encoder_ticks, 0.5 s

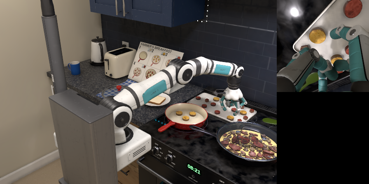R joints 11 68 41 0 68 -1, 803 -140 57, 7 -1 -100, 98 -17 7, 39, tips 0 28 100, 33 -11 147, 16 22 108, -16 22 108, -33 -11 147. Torso joints 751. Base. Camera -538 -758 872, 62 64 -44, 71 -70 -2
2171,2818,2512,2051,2816,2036,39,0,28,100,33,-11,147,16,22,108,-16,22,108,-33,-11,147,751,0,0,2048

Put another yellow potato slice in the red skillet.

2177,2851,2507,2048,2786,2031,39,0,28,100,33,-10,147,16,21,109,-15,22,109,-34,-10,146,751,0,0,2048
